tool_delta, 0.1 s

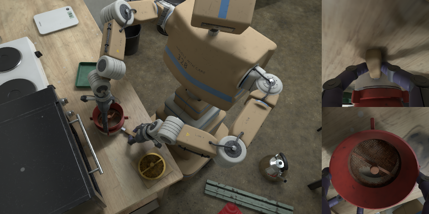R -179 939 499, 0 100 0, 2 0 100, 124, tips 0 -74 146, 0 67 146. L -75 1003 435, -48 83 30, -53 0 -85, 15, tips 0 15 145, 0 -17 146. Base. Camera 1823, 4 87 50, 100 -5 0

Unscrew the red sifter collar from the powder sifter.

R500500501499500447485t500536507i500448499 L499500500500500500485t500475487i500541474 B500500500
